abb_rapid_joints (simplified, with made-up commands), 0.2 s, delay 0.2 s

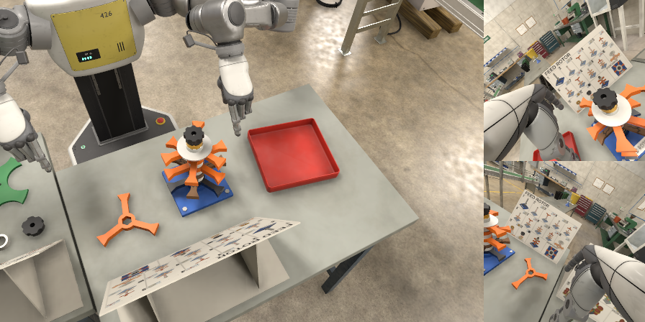R joints 73 73 -30 109 -98 94 -129, 554 -230 265, -1 13 -99, 100 3 -1, 59, tips 10 -2 134, 16 100 136, 7 47 80, -11 43 72. L joints 80 63 -44 117 74 -95 60, 638 202 268, 0 0 -100, -99 12 0, 61, tips 10 2 134, 16 -103 136, 7 -47 80, -11 -44 71. Torso joints 553. Base. Camera 1185 -100 997, -47 30 -83, 46 89 6
T_ROB_R: MoveAbsJ [73.5,72.6,-30.4,108.9,-97.8,94.5,-128.8], v10, fine, tool0;
T_ROB_R: g_MoveTo 58.8;
T_ROB_R: Set_thumb [10.0,-1.6,134.1];
T_ROB_R: Set_index [16.1,100.0,135.8];
T_ROB_R: Set_middle [6.6,46.9,80.5];
T_ROB_R: Set_ring [-11.2,43.2,71.5];
T_ROB_L: MoveAbsJ [80.1,63.1,-43.5,116.8,74.3,-94.9,59.9], v10, fine, tool0;
T_ROB_L: g_MoveTo 60.5;
T_ROB_L: Set_thumb [10.0,1.6,134.1];
T_ROB_L: Set_index [16.2,-103.2,136.0];
T_ROB_L: Set_middle [6.8,-47.1,80.3];
T_ROB_L: Set_ring [-11.1,-43.8,71.1];
Set_torso [553.3];
Set_base [0.0,0.0,0.0];

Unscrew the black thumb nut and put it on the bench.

T_ROB_R: MoveAbsJ [62.5,69.6,-26.4,107.2,-95.7,80.2,-127.9], v300, fine, tool0;
T_ROB_R: g_MoveTo 37.6;
T_ROB_R: Set_thumb [13.1,14.8,133.9];
T_ROB_R: Set_index [16.3,89.4,135.7];
T_ROB_R: Set_middle [6.5,46.8,81.0];
T_ROB_R: Set_ring [-11.1,43.2,71.4];
T_ROB_L: MoveAbsJ [80.8,60.1,-41.3,113.7,79.4,-90.1,45.6], v100, fine, tool0;
T_ROB_L: g_MoveTo 44.7;
T_ROB_L: Set_thumb [11.1,-8.8,133.9];
T_ROB_L: Set_index [16.4,-95.1,135.8];
T_ROB_L: Set_middle [6.8,-46.8,80.4];
T_ROB_L: Set_ring [-11.1,-43.8,71.0];
